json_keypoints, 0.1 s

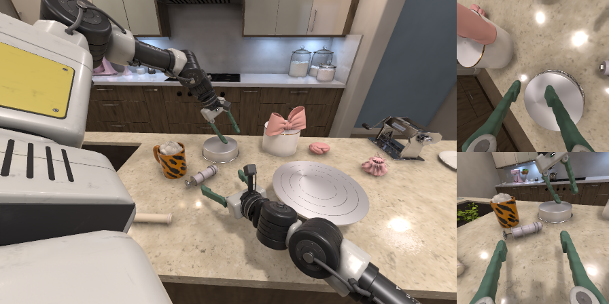R 487 408 61, 22 93 -30, 98 -21 6, 121. L 679 587 99, 41 -22 -89, -89 10 -44, 56. Camera 200 66 467, 56 63 -54, 74 -67 0
{"right": {"points": [461.1, 296.5, 96.7, 418.2, 422.9, 57.2, 555.9, 393.4, 65.2]}, "left": {"points": [630.2, 613.2, 205.4, 645.3, 590.9, 82.4, 713.5, 583.6, 115.8]}}

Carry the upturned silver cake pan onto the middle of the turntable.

{"right": {"points": [461.3, 296.4, 96.7, 418.4, 422.8, 57.2, 556.1, 393.4, 65.3]}, "left": {"points": [630.0, 613.2, 187.3, 645.3, 590.9, 64.3, 713.5, 583.6, 97.8]}}
